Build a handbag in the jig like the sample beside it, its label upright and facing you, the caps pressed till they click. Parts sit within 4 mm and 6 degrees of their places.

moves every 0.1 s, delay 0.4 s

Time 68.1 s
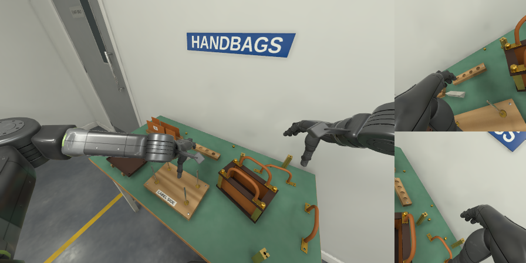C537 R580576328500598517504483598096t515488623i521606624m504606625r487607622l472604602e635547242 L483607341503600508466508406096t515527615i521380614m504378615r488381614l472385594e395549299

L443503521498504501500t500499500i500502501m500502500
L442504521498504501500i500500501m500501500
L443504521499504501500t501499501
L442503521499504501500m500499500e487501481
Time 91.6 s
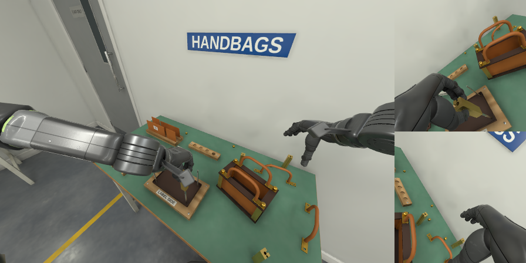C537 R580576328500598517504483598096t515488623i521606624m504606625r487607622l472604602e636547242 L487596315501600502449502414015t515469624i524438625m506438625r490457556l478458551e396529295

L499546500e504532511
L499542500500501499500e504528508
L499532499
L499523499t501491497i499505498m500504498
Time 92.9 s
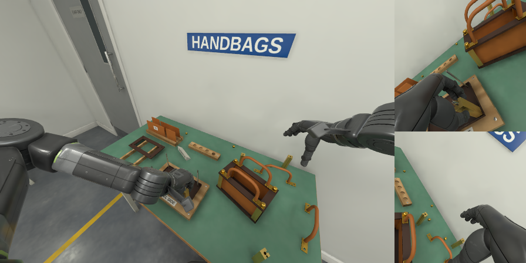C537 R580576328500598517504483598096t515488623i521606624m504606625r487607622l472604602e635547242 L487623315502600501448502415020t515471624i524436625m506436625r490457556l478458551e399549302

Ll501502504
Lr500500504l500500503
Lr500500502l500500502
hold
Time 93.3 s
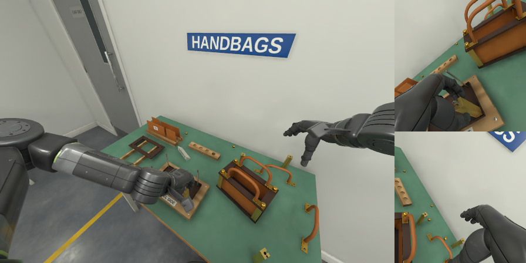C537 R580576328500598517504483598096t515488623i521606624m504606625r487607622l472604602e636547242 L487623315502600501448502415030t515476624i524431625m506431625r490459560l478459554e399549302

Lr500500501
Ll501500501
L499493499
L499482499
L492470502500501500500
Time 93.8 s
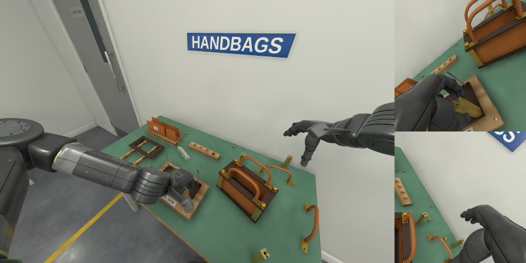C537 R580576328500598517504483598096t515488623i521606624m504606625r487607622l472604602e636547242 L487623315502600501448502415030t515476624i524430625m506431625r490460566l478461559e399549302

L479462506501503499500
L466461510502504498500e459475460
L457465512503505498500
L453469514503506498500
L452471514503506498500
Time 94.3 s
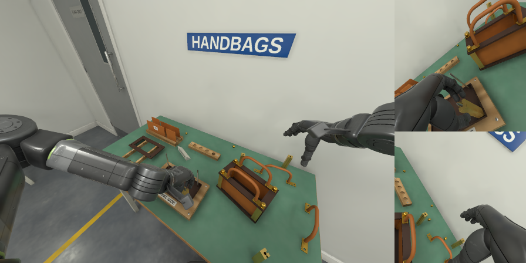C537 R580576328500599517504483598096t515488623i521606624m504606625r487607622l472604602e635547242 L486616316502600501447502415030t515476624i524430625m506431625r490460566l479461559e394543297

L451470515503506498500
L452471514503506498500
L452471515503506498500
L453472515502506498500
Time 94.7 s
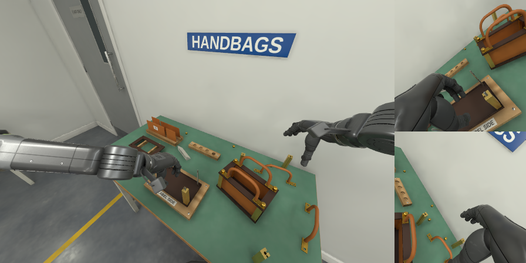C537 R580575328500598517504483598096t515488623i521606624m504606625r487607622l472604602e636547242 L470603321504600505442506419030t515476624i524430625m506431625r490460566l479461559e377538277

L452471515502507499500
L452471515503507499500
L454472514503506499500
L458474513503506498500
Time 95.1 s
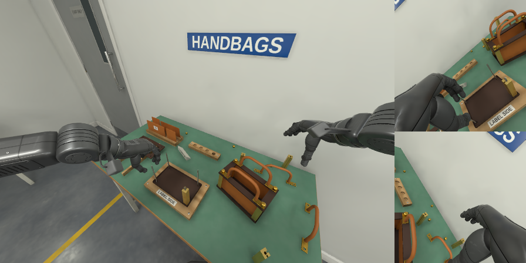C537 R580575328500598517504483598096t515488623i521606624m504606625r487607622l472604602e636547242 L454593326508599508437511423030t515476624i524430625m506431625r490460566l479461559e368542262

L466479511502505499500
L475485508
L485491505500502500500
hold
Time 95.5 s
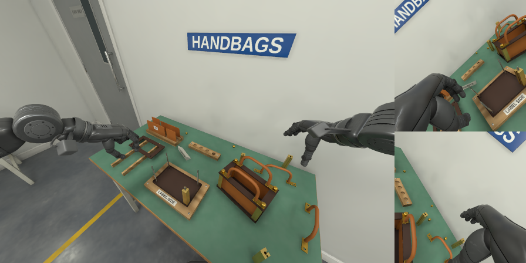C537 R580575328501598517504483598096t515488623i521606624m504606625r487607622l472604602e636547242 L434581332511599511431516430030t515476624i524430625m506431625r490460566l479461559e364549250

L499499501
hold
hold
hold
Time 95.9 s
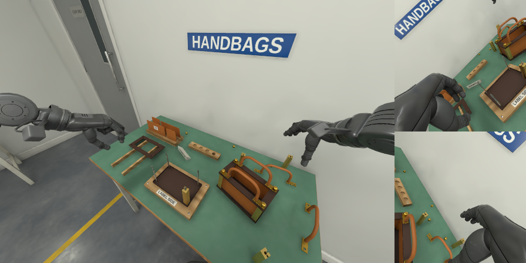C537 R580575328501598517504483598096t515488623i521606624m504606625r487607622l472604602e636547242 L426576334513598512428518433030t515476624i524430625m506431625r490460566l479461559e364549249

hold
L501500500
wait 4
Ri501500500r500492501l500499501
Ri502500500m501500500r500462496l502480507
Rm502500500r502438471l505448498
Ri502500500m502500500r503449450l507439471
Rr503477453l505462452
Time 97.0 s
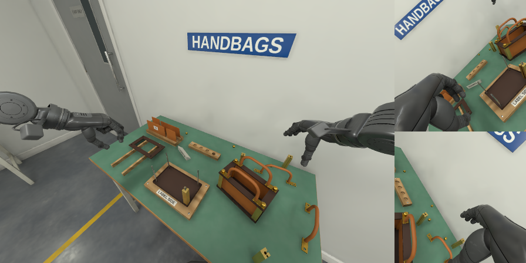C537 R580575328501598517504483598096t515488623i521606624m504606625r487607622l472604602e636547242 L426576334513598512428517433030t515476624i524430625m506431625r490460566l479461559e364549249

Rl502489465
Rr500500492l500501484
hold
Rr500500499
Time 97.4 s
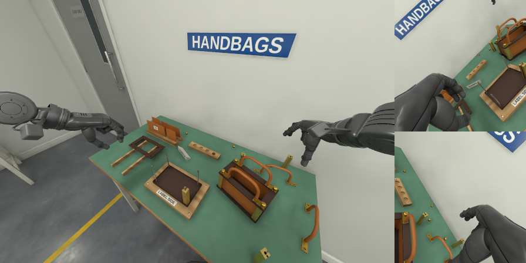C537 R580575328501598517504483598096t515488623i523605624m506606625r489544592l477550598e636547242 L426576334513598512428517433030t515476624i524430625m506431625r490460566l479461559e364549249

R498500500500500502500l500500499
R495501499499501505500
R491501497498502509500
R487501496496503513500
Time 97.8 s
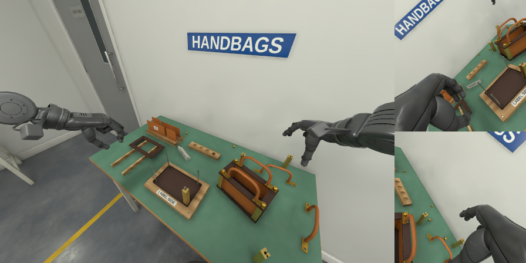C537 R580575328501598517504483598096t515488623i524605624m506606625r490540567l479539561e636547242 L426576335513598512428517433030t515476624i524430625m506431625r490460566l479461559e364549249

R483501495495503517500
R479501495494504522500
R476499493493506526500
R472496492490508530500
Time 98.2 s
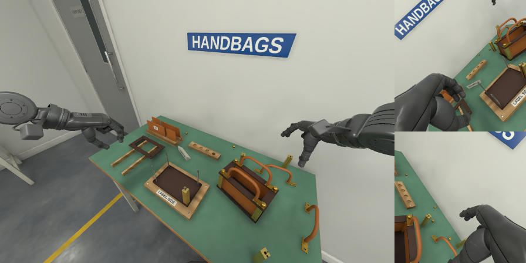C537 R577576327491598515508486599096t515488623i524605624m506606625r490540566l478539560e636547242 L426576335513598512428517433030t515476624i524430625m506431625r490460566l479461559e364549249

R470493491488509533500
R469489491486510536500
R469484491484512539500
R469478492481514542500
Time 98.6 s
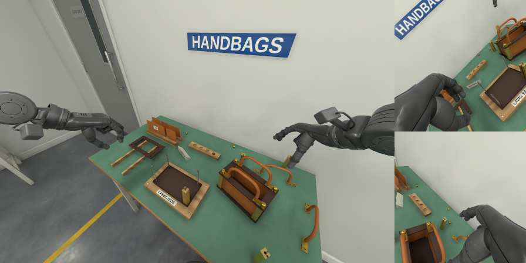C537 R567576324461592508518499598096t515488623i524605624m506606625r490540566l478539560e636548241 L426576335513598512428517433030t515476624i524430625m506431625r490460566l479461559e364549249

R471472494477516545500
R475467496474517548500
R481463499471517549500
R487459503467518551500
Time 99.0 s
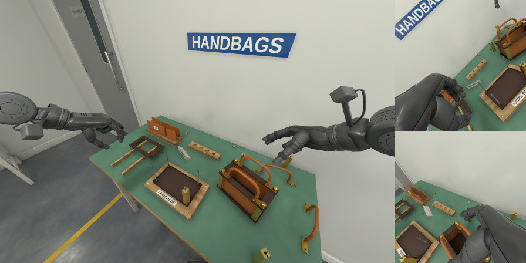C537 R555570321427568501525525593096t515488623i524605624m506606625r490540566l478539560e636549240 L426576335513598512428517433030t515476624i524430625m506431625r490460566l479461559e364549249

R494457507464518553500
R501456511461518554500
R509458515458517555500
R516460520456516556500
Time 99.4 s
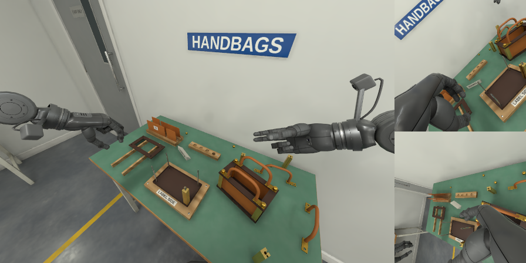C537 R544556320401513507514569571096t515488623i524605624m506606625r490540566l478539560e637551239 L426576335513598512428517433030t515476624i524430625m506431625r490460566l479461559e364549249

R523464524455515558500
R528469526454514559500
R532475528454513560500
R533481529455513561500
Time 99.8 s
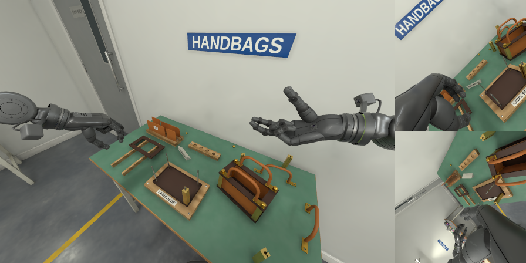C537 R546537326419457539466590529096t515488623i524605624m506606625r490540566l478539560e637552237 L426576335513598512428517433030t515476624i524430625m506431625r490460566l479461559e364549249

R532488530456513560500
R529494529457513560500
R526501527458514558500
R520510522459515555500
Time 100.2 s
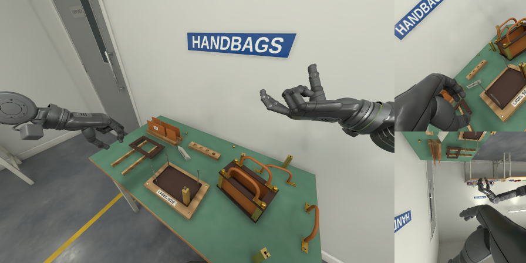C537 R561525339477453585407537495096t515488623i524605624m506606625r490540566l478539560e637552237 L426576335513598512428517433030t515476624i524430625m506431625r490460566l479461559e364549249

R515517516461516550500
R510522510463517544500
R507525504465518540500e496483512
R504528497466519536500e495481511
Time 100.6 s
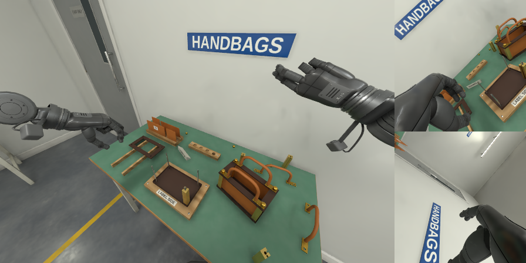C537 R571526349510497599405470509096t515488623i524605624m506606625r490540566l478539560e637549239 L426576335513598512428517433030t515476624i524430625m506431625r490460566l479461559e364549249

R503528490468519531500e495481508
R501529485469520527500e495483509 L501499500
R501527481471520523500e494482508
R500525478473520519500
